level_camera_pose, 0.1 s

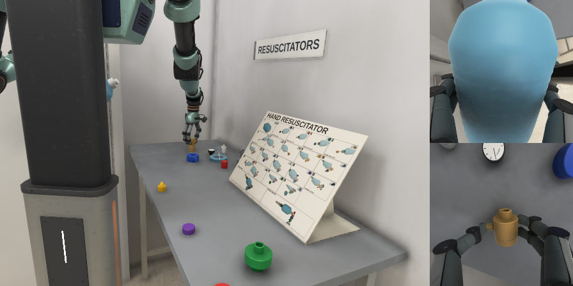R -100 338 1328, 0 100 0, -53 0 -85, 45, tips 0 -30 144, 12 32 146, -12 32 146. L -540 108 1158, 40 90 17, 20 10 -98, 117, tips 0 67 146, 12 -67 147, -12 -67 147. Base. Camera 396, 1 25 97, 100 -4 0
R475584582500600500447500415045t500500500i500500500m500500500 L365527540540590517520510402117t500500500i500500500m500500500 B500500500

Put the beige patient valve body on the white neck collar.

R475584582499600500447500415031t500529490i500475493m500476493 L365527540539590517520510402102t500451500i500542502m500542502
